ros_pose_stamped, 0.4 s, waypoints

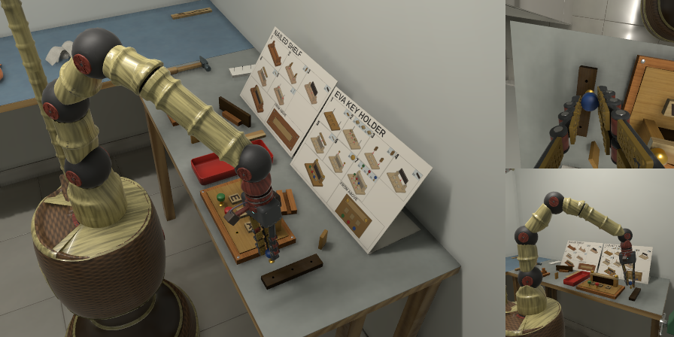R 391 -451 112, 11 -13 -99, -19 97 -15, 23. Base. Camera 44 -1112 1073, 30 67 -68, 91 -42 0
pose: {position: {x: 0.3914, y: -0.4508, z: 0.1119}, orientation: {x: -0.100, y: 0.991, z: -0.069, w: 0.049}}
gripper: {position: 0.0226}
base: {forward: 0.0000, left: 0.0000, turn_left: 0.000}

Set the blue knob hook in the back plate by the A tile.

pose: {position: {x: 0.3823, y: -0.3962, z: 0.1260}, orientation: {x: -0.413, y: 0.899, z: -0.138, w: 0.048}}
gripper: {position: 0.0000}
base: {forward: -0.0004, left: 0.0001, turn_left: 0.000}
